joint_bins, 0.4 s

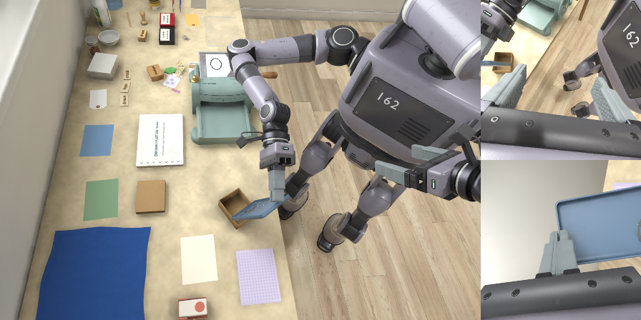R joints 66 54 -64 116 -129 36 107, 542 -122 258, 71 61 -34, -9 -40 -91, 2. L joints 95 29 -58 88 -48 91 -41, 378 43 407, -32 -68 -66, -91 42 0, 94. Torso joints 364. Camera 882 -49 911, -47 -26 -85, -62 78 10

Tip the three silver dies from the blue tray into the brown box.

122 136 132 130 131 116 129 0 128 128 128 128 128 128 128 255 128
